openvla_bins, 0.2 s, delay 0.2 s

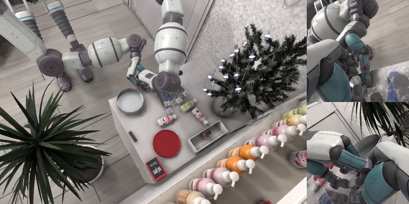R -40 -86 1035, 61 77 17, -69 63 -36, 7, tips 24 38 153, 25 76 155, 9 55 78. L -36 -84 1028, -11 39 91, 75 64 -18, 9, tips 25 -37 133, 27 -80 135, 9 -54 83. Camera 932, 11 -39 -91

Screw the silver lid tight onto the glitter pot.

128 128 128 128 128 128 0 128 128 128 128 128 128 128 128 128 127 128 129 127 131 136 0 128 128 128 128 128 128 128 126 127
